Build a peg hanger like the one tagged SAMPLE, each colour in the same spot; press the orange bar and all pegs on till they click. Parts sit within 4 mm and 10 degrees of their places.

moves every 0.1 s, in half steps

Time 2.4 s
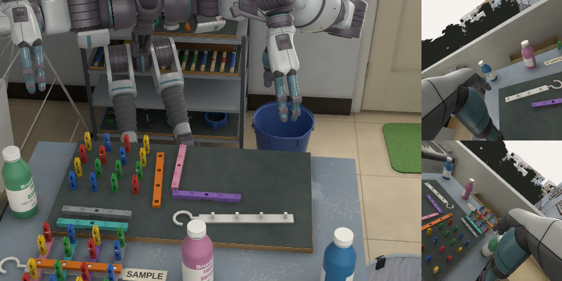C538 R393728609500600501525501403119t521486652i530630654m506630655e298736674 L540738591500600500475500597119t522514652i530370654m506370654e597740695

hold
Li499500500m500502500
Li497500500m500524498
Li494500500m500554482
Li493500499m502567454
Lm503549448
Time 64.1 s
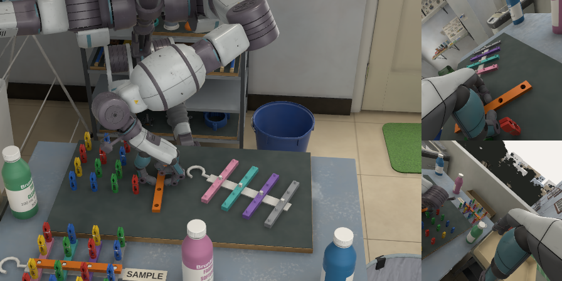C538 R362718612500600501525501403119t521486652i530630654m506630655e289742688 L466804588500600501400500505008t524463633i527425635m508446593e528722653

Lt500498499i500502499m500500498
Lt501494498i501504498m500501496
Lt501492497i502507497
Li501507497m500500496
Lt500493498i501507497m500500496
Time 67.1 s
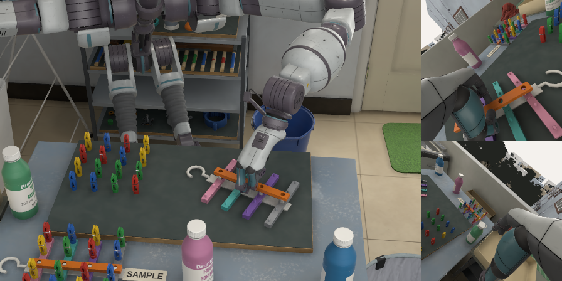C538 R362718612500600501525501403119t521486652i530630654m506630655e289741689 L525797576500600501550500586005t524461633i527426635m508445579e597734696

L501502499500500500500
hold
hold
L500504500500498503500
L500506500499496504500
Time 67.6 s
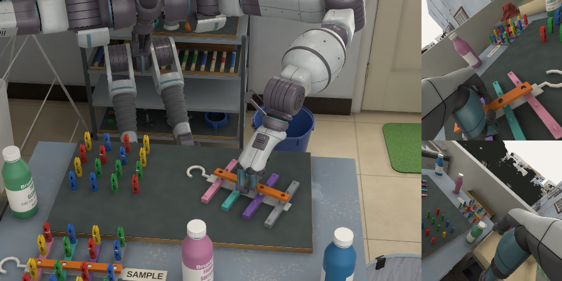C538 R361718612500600501525501403119t521486652i530630654m506630655e289742689 L525798576499600500549500587005t524461633i527426635m508445579e597735696

L501514501
L501522501
L500518500
hold
L500504500
hold
Li502509496
L500506500t502486494i503514492m500500501
L500510500t503481491i504519489
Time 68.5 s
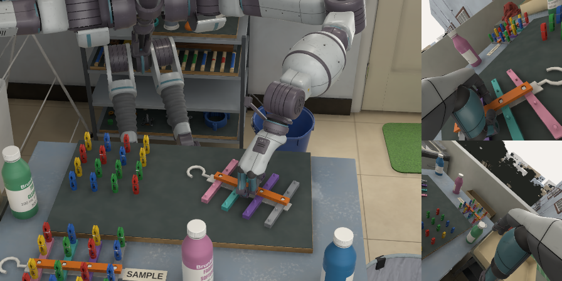C538 R361718612500600501525501403119t521486652i530630654m506630655e289742689 L525801576498600500548501588005t524461633i527426635m508445579e597737697

L503518500
L504530499t503480491i504520489
L506534497m500500499
Lt502480491
L504518499
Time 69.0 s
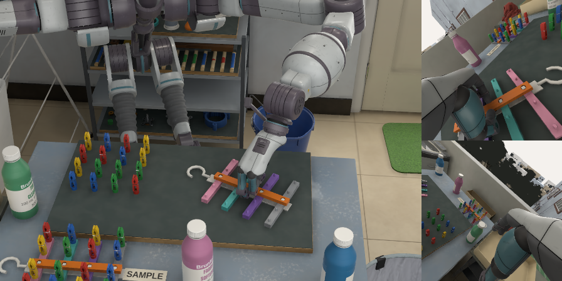C538 R361718612500600500525500403119t521486652i530630654m506630655e289742689 L525801576498600499548502587005t524461632i527426635m508445579e598738697

Re500502500 L500500500e497490500
L499494501
hold
L500496500
hold
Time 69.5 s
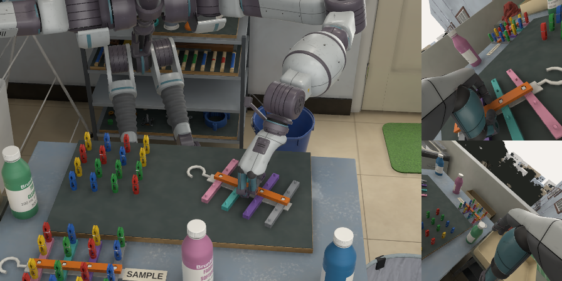C538 R362718612500600501525501403119t521486652i530630654m506630655e289742689 L525801576498600500548501588005t524461633i527426636m508445579e597737697

hold
hold
hold
L500496500
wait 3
L500496500
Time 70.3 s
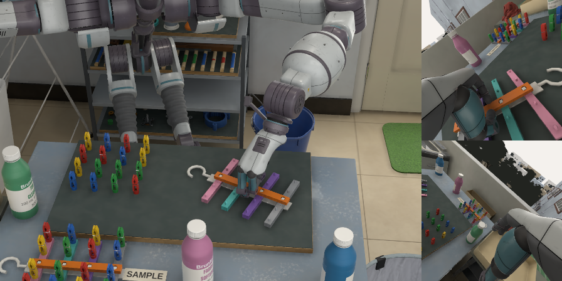C538 R362718612500600501525501403119t521486652i530630654m506630655e289742689 L525800576498600500548501588005t524461633i527426636m508445579e597736697

L500494500
hold
hold
hold
L500504500t501489496i502510495
L500506500t501500500i500501500
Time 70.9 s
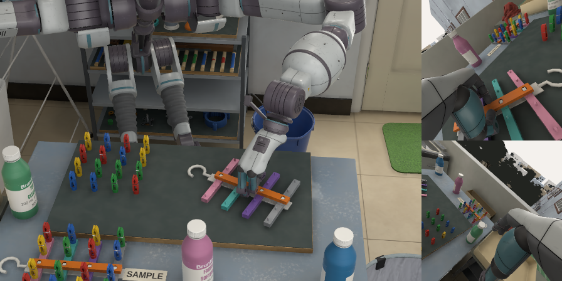C538 R362718612500600501525501403119t521486652i530630654m506630655e289742689 L525800576498600500548501588005t524461633i527426636m508445579e597736697

L500506500t500501500i500499500
Lt500501500
L499498501t500501500i500499500
L499494501t500501500i500499500
L500484500t500505499i499495499m500500501
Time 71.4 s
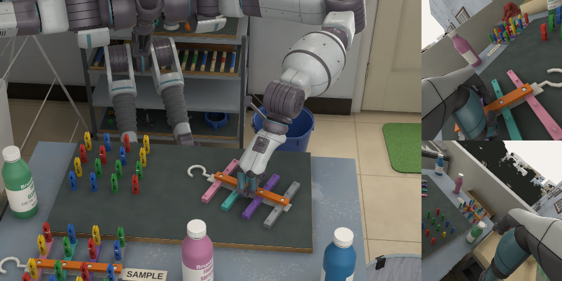C538 R362718612500600501525501403119t521486652i530630654m506630655e289742689 L525800576498600500548501587008t524463633i526424636m508445579e597737697

L500472500t500508501i499490499m500501507
L500448500t500510501i498489499m500500507e496476501
L500436500t500505500i499492500m500500507e496470504
L500452500t500501499m500500507
Li500499500m500500506
